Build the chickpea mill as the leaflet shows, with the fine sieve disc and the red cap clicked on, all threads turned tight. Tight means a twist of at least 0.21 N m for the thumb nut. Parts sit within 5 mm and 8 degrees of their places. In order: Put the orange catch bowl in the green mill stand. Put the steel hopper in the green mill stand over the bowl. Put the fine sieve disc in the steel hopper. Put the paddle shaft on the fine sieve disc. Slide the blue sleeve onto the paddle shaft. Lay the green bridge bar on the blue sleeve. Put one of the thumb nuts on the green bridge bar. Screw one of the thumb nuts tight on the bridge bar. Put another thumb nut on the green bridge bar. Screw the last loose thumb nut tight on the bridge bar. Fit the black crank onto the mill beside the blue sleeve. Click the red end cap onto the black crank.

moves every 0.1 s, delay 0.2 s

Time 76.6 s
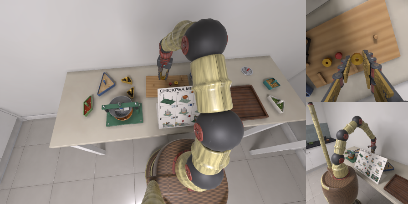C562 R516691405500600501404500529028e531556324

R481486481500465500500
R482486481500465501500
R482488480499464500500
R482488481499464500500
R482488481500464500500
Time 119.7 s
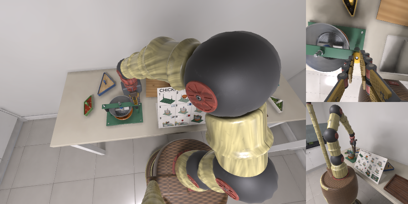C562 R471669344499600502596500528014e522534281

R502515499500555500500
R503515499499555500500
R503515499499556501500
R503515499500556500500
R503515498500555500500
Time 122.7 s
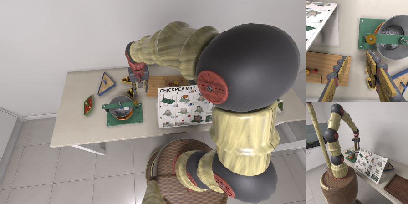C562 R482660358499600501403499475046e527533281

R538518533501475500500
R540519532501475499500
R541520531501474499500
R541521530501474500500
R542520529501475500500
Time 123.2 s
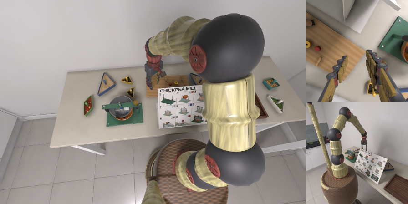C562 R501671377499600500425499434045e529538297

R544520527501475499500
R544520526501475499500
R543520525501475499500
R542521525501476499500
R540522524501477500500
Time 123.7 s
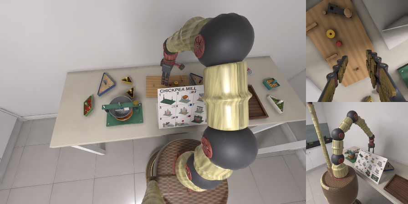C562 R523683392499600499463499407045e535546311

R536524522501479500500
R531525518502482499500
R522522512502488499500
R512516505501494500500
R505508502
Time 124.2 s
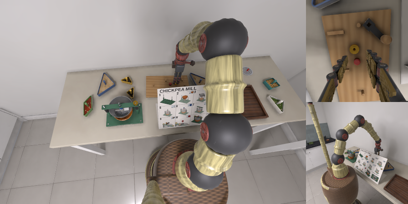C562 R540694403500600499497499400045e543556323

R501502500501499499500
hold
hold
hold
hold
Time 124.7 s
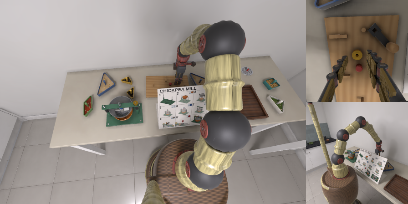C562 R543699405500600500503500400045e544559326

hold
hold
R500499499
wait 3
R502503499
R502508499
R502512499
R501513500
R501511499
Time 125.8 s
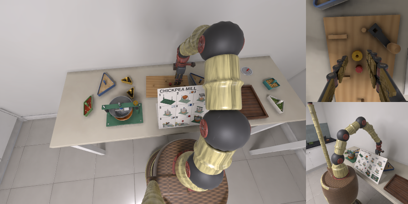C562 R543701405500600500503500400045e544560328

R501507498
R501502499
hold
hold
hold
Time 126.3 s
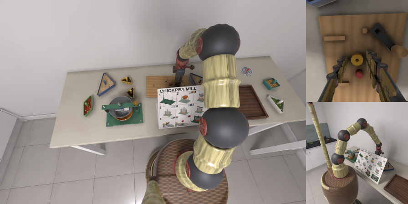C562 R544707404500600500503500400045e544563330

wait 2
R500497499
Re500502507
hold
R501499499
hold
R501499499500500500460
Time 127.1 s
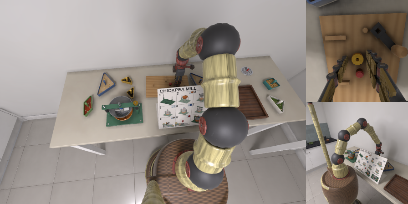C562 R543706405500600500503500400045e544563330

R501499499500500500460
R501498499500500500460
hold
R500498499500500501460
hold
R501499499500500500500
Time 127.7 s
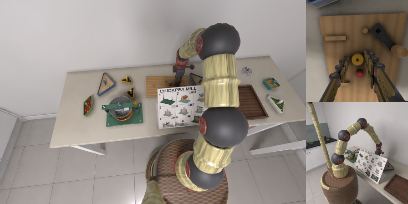C562 R544707405500600500503500400034e544563330

hold
hold
hold
R501494499
R501485499
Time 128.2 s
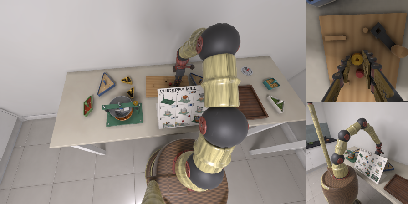C562 R544706405500600500503500400028e544563330

R498473498500499500500
R493462496500497500500
R481460493500491500500
R465468488500484500500
R455478484499479500500
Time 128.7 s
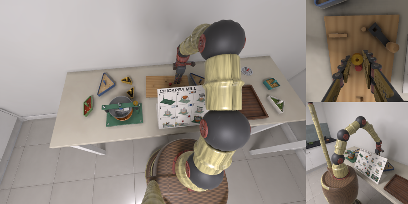C562 R542697404500600501505501400028e543557325

R451481483499477500500
R451483483500477500500
R451484483500477501500
R452485482499477501500
R452485482499477501500
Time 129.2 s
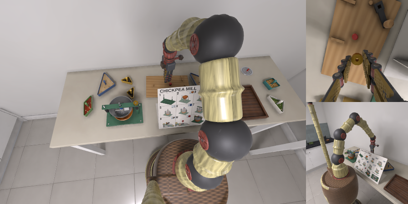C562 R519684397501600501541500409028e533549316

R451486482500477501500
R451486481500476501500
R452486480500476501500
R452486480500477501500
R453486478500477501500
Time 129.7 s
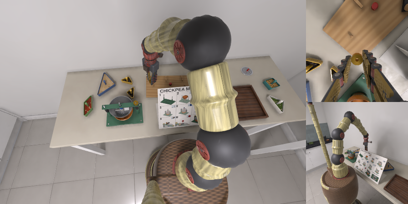C562 R495678389501600501573500431028e523546308

R454486476499476501500
R455485474499476501500
R456485473500476501500
R457485470500476501500
R459486467500476501500
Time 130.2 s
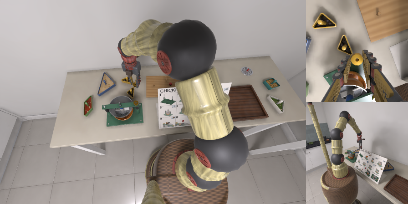C562 R469671377501600501595499470028e514544301

R462486464500477501500
R465487461499477500500
R468487459499478500500
R470487458499478501500
R472488459499479501500
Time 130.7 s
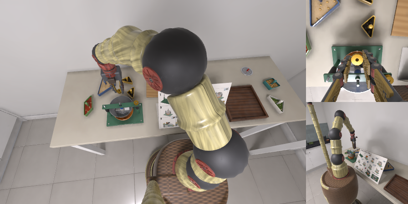C562 R445664358501600501598499518028e508541292

R473491461499481501500
R478495468500484501500
R485499478500489501500
R493501488499494500500
hold
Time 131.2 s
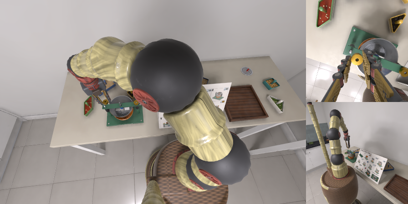C562 R430660338500600502585499553028e504539283

hold
hold
hold
hold
hold
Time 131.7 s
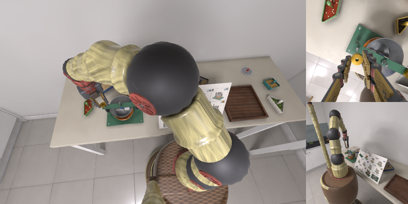C562 R428660335500600500582500557028e503540282

R501499498
hold
hold
hold
R499503504
R496508508
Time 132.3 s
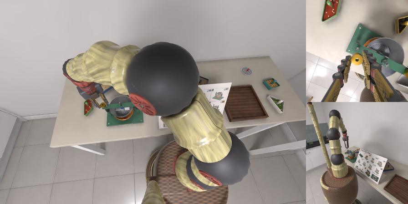C562 R427661335500600501582500557028e503540282

R496511507
R498510504
R500507501
R501503499
R501503499
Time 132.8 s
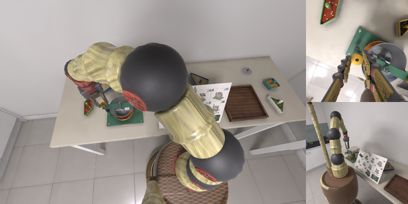C562 R426665338500600500582500557028e500542285

R501504499
R501504499
R501503499
R501502499
hold
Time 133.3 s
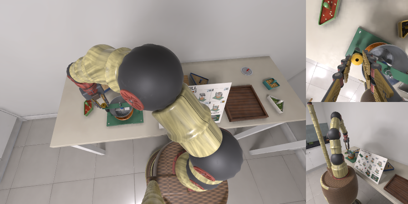C562 R426669338500600500582500557028e498544286

hold
R501502499500511500500
R501502499500524500500
R501502499500538500500
R501502498500549500500
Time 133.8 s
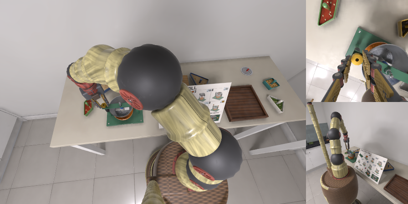C562 R425669339500600500585500552028e498544287

R501502498500555500500
R501502498500555500500
R500501498500555500500
R500501498500555500500
R500501498500556500500
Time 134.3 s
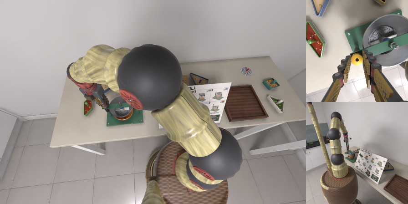C562 R425669338500600500595500469028e497544287

R500501498500556500500
R500501499500555500500
R500501499500555501500
R499501499501555501500
R499501499500555501500
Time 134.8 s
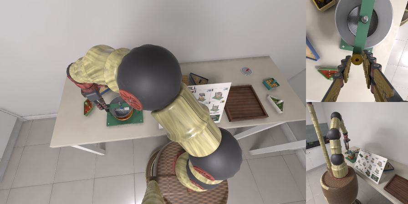C562 R425669338501600500523500403028e497544287

R499501499500556501500
R499501499501556501500
R499501500501555501500
R499501500500555501500
R500501500500555501500
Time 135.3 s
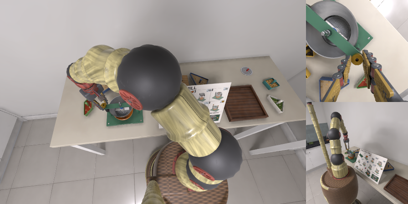C562 R425669338500600500429501429028e497544287

R500501500501555501500
R500501500501556500500
R500501500501556501500
R500501500500555501500
R500501500500555501500
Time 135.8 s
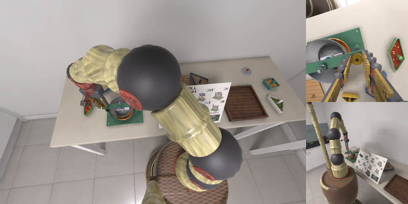C562 R425669338501600500403500522028e497544287

R501501500501555501500
R501501500501555500500
R501501500501556500500
R501500500501554500500
R501500500501544500500
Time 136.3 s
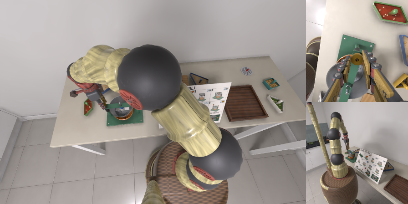C562 R425669338500600500458500591028e497544287

R501500499501532500500
R501500499501518500500
hold
hold
R501500499501500500511
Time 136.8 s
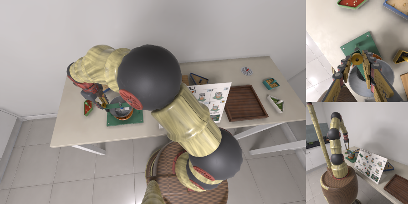C562 R425669338500600500534500594028e498544287

hold
hold
hold
hold
hold
R502498499500498501500
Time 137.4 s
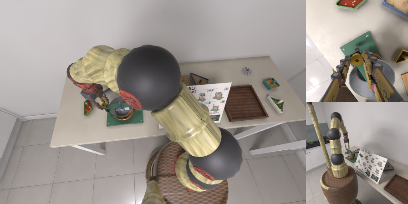C562 R425670338500600500536500593036e498544287

R502498499500489501500
R502498499500477500500
R501498499500462500500
R500498499500450500500
R501498499500445500500
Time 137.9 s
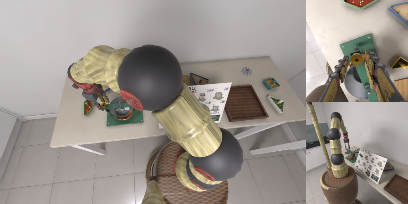C562 R426670338500600500513500599039e498544287

R501498499500444500500
R502498499500444500500
R502498499500445500500
R501498499500445500500
R501498499500444500500
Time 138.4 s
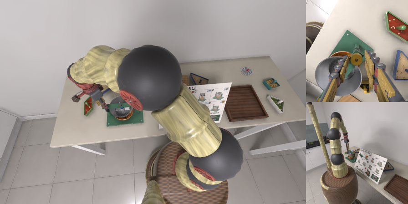C562 R426670338500600500422500563039e498544286

R501498499500444500500
R501498499500445500500
R501498499500445500500
R501499499500444500500
R501499499500444500500
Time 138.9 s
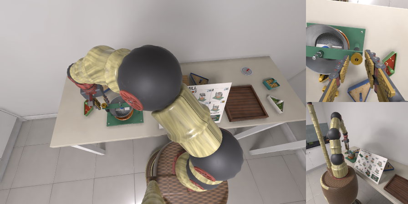C562 R426669338500600501406500465039e498544286

R502498499500445500500
R502498499500445500500
R501498499500444500500
R501498499500444500500
R501498499500445500500
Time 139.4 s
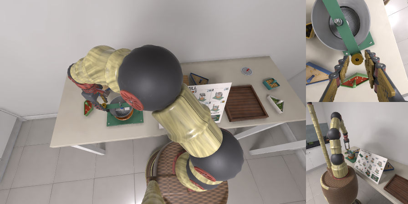C562 R426670338500600501482501402039e498544286

R501498499500445500500
R501498499500444500500
R501498499500444500500
R501498499500444500500
R501498498500445500500
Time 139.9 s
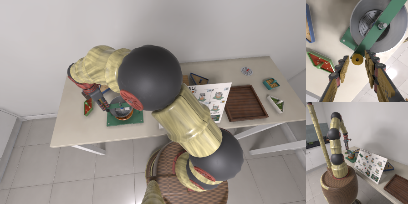C562 R426669338500600500568500427039e498544286

R501498498500445500500
R502499499500444500500
R502499499500446500500
R501498499500456500500
R501498499500468500500
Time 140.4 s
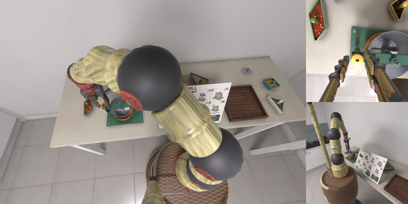C562 R426670338500600500595500532039e498544286

R501498499500483500500
hold
hold
R501499499501500501461
hold
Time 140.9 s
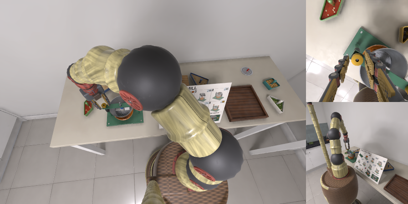C562 R426670338500600500575499566039e498544286

R502498499500500500500
hold
R501498499
hold
hold
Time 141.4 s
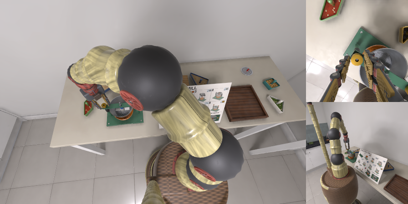C562 R426670338500600501575499566032e498544286

hold
hold
hold
R501498499500502500500
R501498499500512500500
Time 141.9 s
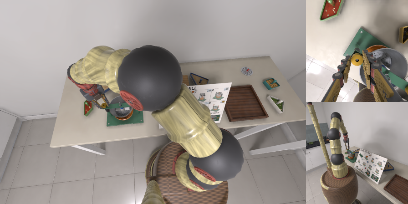C562 R426670338500600501575499566028e498544286

R501498499500524501500
R501498499500538501500
R501498499500549500500
R501498499500555500500
R501498499501556501500
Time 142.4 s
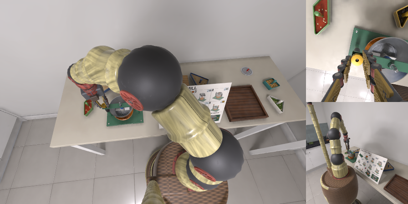C562 R426670338500600501596500528028e498544286

R501498499501556501500
R500498499500555501500
R500498499500555501500
R500498499500556501500
R500498499500556501500
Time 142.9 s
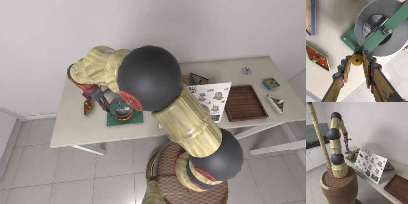C562 R426670338501600501573500432028e498544286

R500498499501556501500
R500498499501556501500
R500498499501555501500
R499498499501555501500
R499498499501556501500
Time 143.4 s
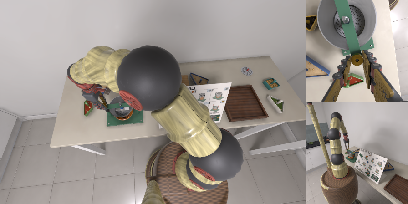C562 R426670338501600500479500402028e498545287

R499498499501556501500
R499497500501556501500
R500497500501556500500
R500497500501556500500
R500497500501555500500
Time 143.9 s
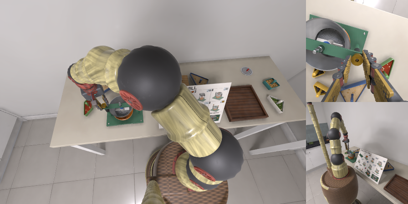C562 R425670338500600500409500459028e497545287

R500497500501555500500
R500497500501556500500
R500497500501556500500
R500497500501556500500
R501497500501556500500
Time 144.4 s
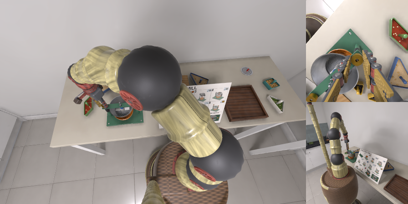C562 R426670338500600500425500566028e498544287

R501497500501556501500
R501497500501554501500
R501497500501544500500
R501497500501532500500
R501497499501517500500
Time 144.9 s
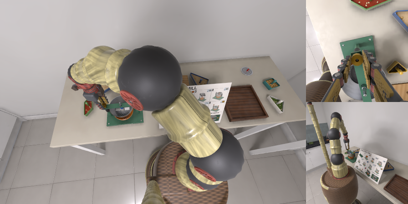C562 R426670338500600500515500599028e498544287

hold
hold
R501497499501500500511
hold
hold
hold
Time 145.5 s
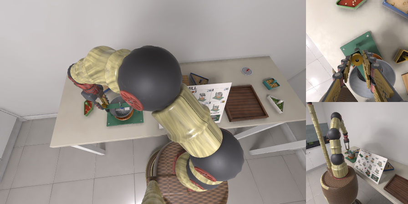C562 R426670338500600500536500593028e498544286

hold
hold
R502499499500498500500
R502498499500489500500
R501498499500476500500
